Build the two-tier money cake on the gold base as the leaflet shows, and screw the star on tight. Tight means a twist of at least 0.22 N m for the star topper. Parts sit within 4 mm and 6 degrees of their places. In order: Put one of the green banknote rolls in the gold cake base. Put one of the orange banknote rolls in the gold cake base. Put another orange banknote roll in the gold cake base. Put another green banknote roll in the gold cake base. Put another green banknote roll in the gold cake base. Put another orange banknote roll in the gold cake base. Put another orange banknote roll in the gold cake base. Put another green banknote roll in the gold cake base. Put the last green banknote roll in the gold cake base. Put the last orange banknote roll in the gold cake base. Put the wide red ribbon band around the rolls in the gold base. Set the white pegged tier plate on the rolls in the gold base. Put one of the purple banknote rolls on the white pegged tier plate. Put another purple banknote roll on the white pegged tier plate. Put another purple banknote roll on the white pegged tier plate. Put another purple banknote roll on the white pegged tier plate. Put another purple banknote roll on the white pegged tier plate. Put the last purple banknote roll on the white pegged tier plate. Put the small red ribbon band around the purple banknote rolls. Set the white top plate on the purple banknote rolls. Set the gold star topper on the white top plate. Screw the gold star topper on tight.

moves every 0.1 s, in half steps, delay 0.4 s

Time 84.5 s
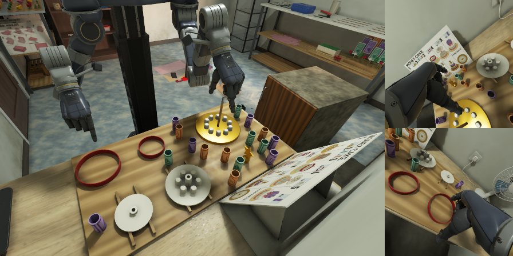C544 R414614364500600500552500414072t515488623i516605624m506544574r490540566l479539560e364619424 L525585372500600500449500586072t515512623i516395624m506457575r490460566l479461560e508598437

R605510536506486490500i500496499 L582574522490510513500t500489500i500510500
R603510535506486490500t500507500i500494499 L582574522490510513500t500488500
R604510533504486490500t500502500i500502500m500500499r500500499 L580572523490510513500t500489500i500505500
R604512533506486490500t500508500i500496500m500500498r500500498l500500498 L576566521493508512500t500489500i500508500
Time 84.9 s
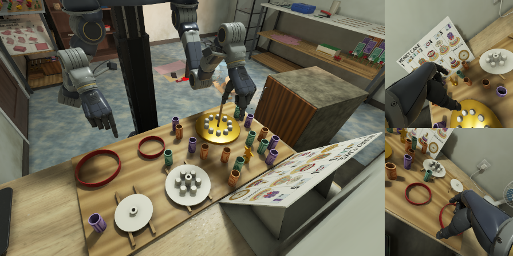C544 R432616370505600503559499419061t515494625i516596627m507544574r490540566l479539559e370621420 L539598375493600495454501589058t515504625i516404626m507457575r490460566l479461559e512607445

R604510533506486490500t499505500i499495500m500500499r500500499l501500500e539490458 L558552517495506509500t500499500i500503500
R602510532506486490500t499510499i499491499m500500501e540488457 L538534511495504504500t500495500i500508500m500500498r500499499l500500498
R598510532506486490500t500510500i500490500m500500501r500500501l500500501e546490460 L519516507496502502500t500498500i500504500m499500500r500500501l501500500
R590510529505488491500t500503500i500498500e546490467 Lr500500501
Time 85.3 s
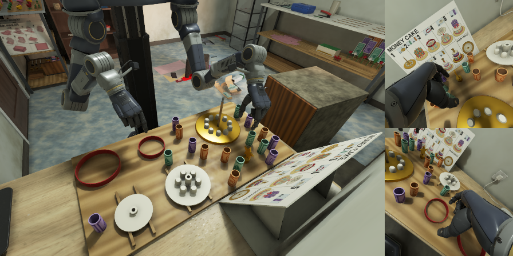C544 R455619377511599508567498426052t515501625i516592626m506544575r490540567l479539560e377621412 L556614379482598489461503592041t515491625i516414626m506457575r490460566l479461560e516612454

R567506520502490492500t501508500i501492500m500500498r500500498l500500498e535490477 Li500502500m500500501r500500501l500500501
R542502512501494494500t500502500i500496500m500499500r500501500l501500500 Lt500494499i500508499m501500499r500500499l500500499
R519500507t500503500m500500501r500500501 Lt500498500i500502500m501500500r500500499l500500499
Rt500501500i500497500m500500501r500500501l500500501 Li499498500r499500500l501500500
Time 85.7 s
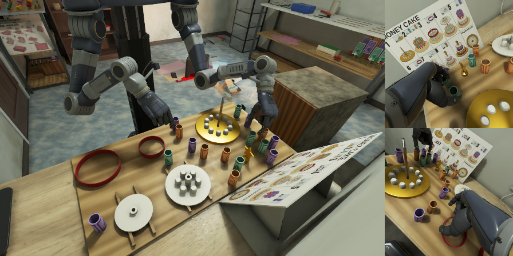C544 R478621385516598515575498433038t515510624i515583625m506544574r490540566l479539560e387618402 L565623382477596487464504593031t515486625i516422626m506456574r490460565l479461559e519613457

Rt500508499i500491499m500500498r500500498l500500499 Lt500502500r500500501l500500501
Rt500501500i500501500m500500499r499500500l499500500
Ri500503500m500500501l500500501 Li500499500
Rr500500501l500500501
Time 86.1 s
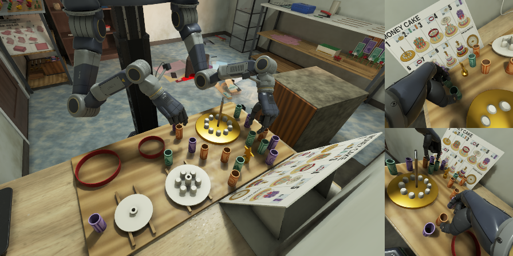C544 R489622388519597518578496437030t515515625i515577626m506543574r490540566l479539559e393617399 L566622382477596487464504593024t515482624i516428625m507457574r490460565l479461559e519613457

Rm500500501
hold
hold
hold
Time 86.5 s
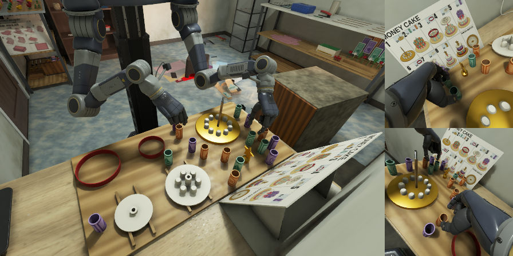C544 R489622388519597517578496437027t515518624i515576626m506543573r490540566l478539560e393617399 L565622382477596487464504593028t515483624i515423625m507457574r490460566l479461560e519613457

hold
L496498502
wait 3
L501504503i500501500
L501510503t500499500
L500518504t500495500i500505500m500500499r500500499l500500499
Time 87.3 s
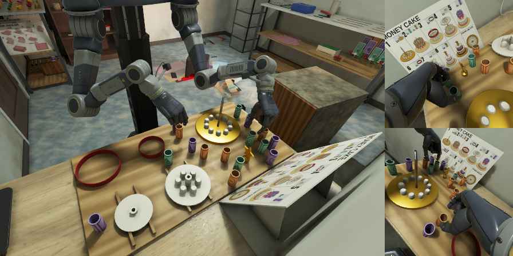C544 R489622388519597517578496437029t515517625i515577626m506543575r490540566l478539560e393617399 L565622382477596487464504593028t515483624i515423625m507457574r490460566l479461560e519613457

L500526504t500497500i500504500m499500500r500499500
L501530503t500497500i500504500
L499528502t500492499i501508499m500500498r500500498l501500498
L499522502t500499500i500502500m500500501r500501500l501500500
L499512502t500495499i500506499m500500499r500500499
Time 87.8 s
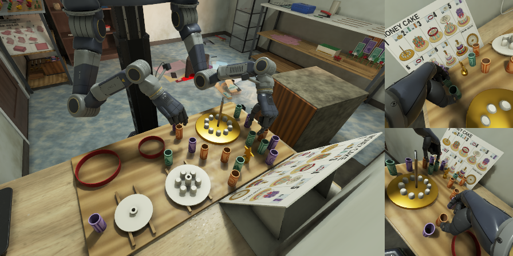C544 R489622388519597517578496437029t515517625i515577626m506543575r490540566l478539560e393617399 L565625382477596487464504593027t515482624i515425626m507457574r490460566l479461560e518614457

L499506502t500498500i500503500m500500502r500500501
Li500504500l500500501
Lt500503501i500499501
Lt500497500i500504499m500500499
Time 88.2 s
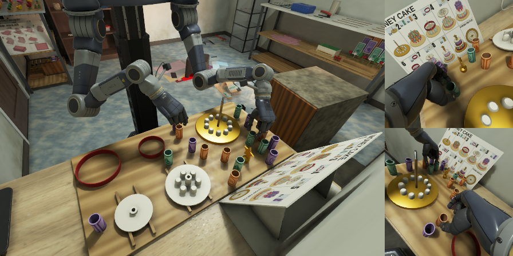C544 R489622388519597517578496437029t515517625i515577626m506543575r490540566l478539560e393617399 L565631382477596487464504593017t515476624i516431625m506457573r490460565l479461558e517615459

Lt501491498i501509497m500500497r500500497l500500498
Lt501485497i502515496l501500497
L499488502m500500497r500500497
L496476502m500500497r500500497l501499497
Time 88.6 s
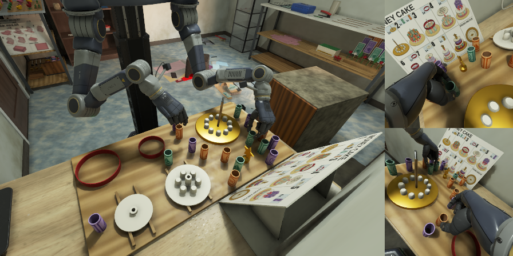C544 R489622388519597517578496437029t515517625i515577626m506543575r490540566l478539560e393617399 L566632382477596487464504593016t515476624i515433626m506457574r490460566l479461559e517616460

L489462510m500500497r500500497
L476452520m500500497r500500497l500500498
L458454538m500500497r500500497l500500498
L443462552
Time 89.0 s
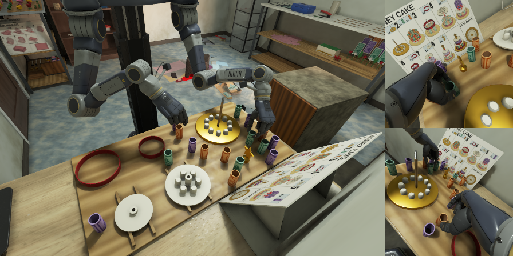C544 R489622388519597517578496437029t515517625i515577626m506543575r490540566l478539560e393617399 L566631382477596487464504593012t515473624i516436625m506457571r490460563l479461557e517615459

L435470556m500500497r500499497l500499498
L436476555
L451484542
L469490528m500499498r499499499l500499499
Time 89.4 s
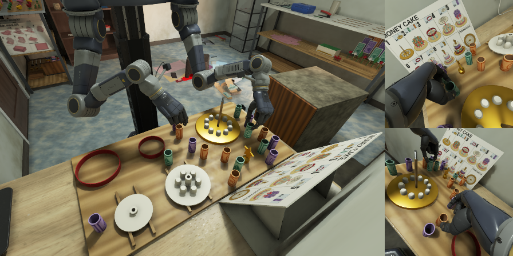C544 R489622388519597518578496437029t515517625i515577626m506543575r490540566l478539560e393617399 L561622387477596486464505593012t515473624i516436625m506457568r491460560l479460554e516616460

L484494514
hold
L497498501502500501500m500499499r500498499
hold
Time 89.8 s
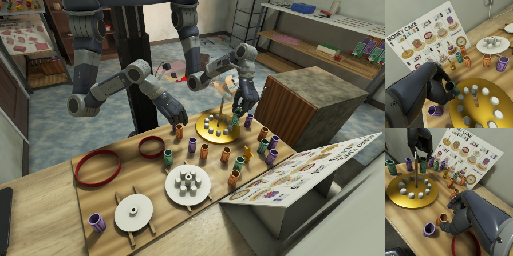C544 R489622388519597517578496437029t515517625i515577626m506543575r490540566l478539560e393617399 L548617398478596486464505593012t515473624i516436625m507457565r491459557l479459552e510621466

hold
hold
R498504503i500499500 L501506503
R499510502t500501500 L501516503
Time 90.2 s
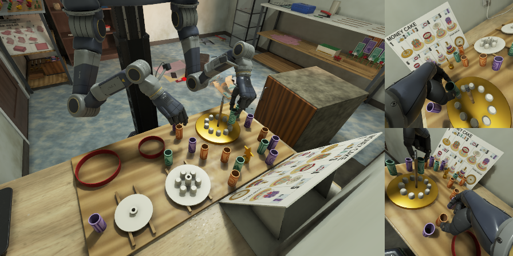C544 R489622388519597517578496437029t515517625i515577626m506543575r490540566l478539560e393617399 L546616399477596487464504593012t515473624i516436625m507456563r490458557l478459551e509622466

R499520502t500506499i500495499m500500499r500500499l500500499 L501528503
R499528502t500504500i499497500m500500499r499500500 L499536502
R499530502t500503500i500497500r500500499 L499538502
R499528502t501507499i501493499m500500498r500500498l501500498 L499536502t501490498i501509498
R499520502t500501500i500498500m500500501r501500500l501500500 L499526502t500497499i500503499
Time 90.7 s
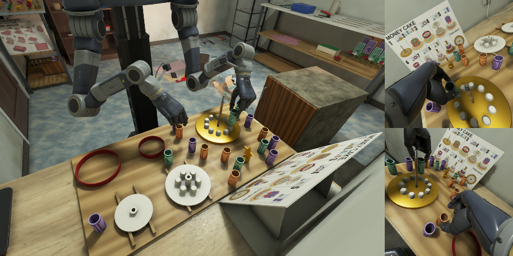C544 R489623388519597518578496437029t515517625i515577626m506543575r490540566l478539560e392618400 L546618399477596487464504593013t515473624i516436625m507455563r490457556l478459551e509622467

R499512502t500506499i500494499m500500499r500500499l501500499 L499516502t500501500i500499500
R499508502t499502501i499498501m500500502r500500502l500500501 Lt500502500i500498500
Ri500497500l500500501 Lt500503500i500497500
Rt500502501i500497501 Lt500504500i500497500
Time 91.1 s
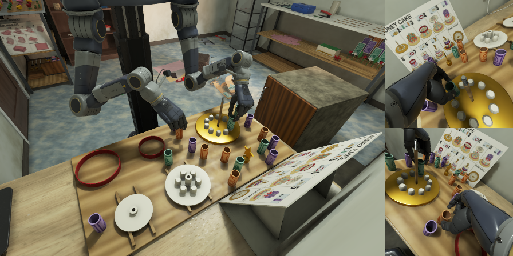C544 R489629388519597518578496437023t515521624i515573625m506543573r490540565l478539559e391620405 L546625399477596487464504593013t515473624i516436625m507455563r490457556l478459551e506625471

Rt500505500i500495500
Rt500503500i499500500 Lt500502500i500497500m500501505r500501502l500501503
Rt501506498i501495498m500500499r500500499 L499496502i500497500m500501506r500502506
R499488502t501511497i502489497m500500497r500500497l500500498 L502488501m500500506r500501504l501503504
